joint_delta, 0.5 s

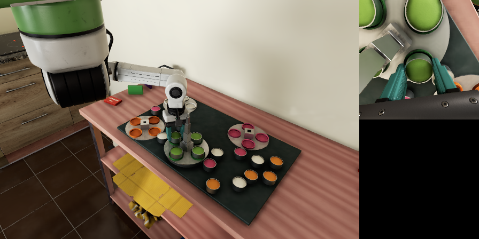R joints -71 71 106 114 -66 -83 -109, 680 58 67, 1 0 -100, -88 47 0, 47. Torso joints 520. Base. Camera 165 -450 684, 58 55 -59, 70 -71 2

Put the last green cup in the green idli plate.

R503500511493504512500515 T502 B500500500
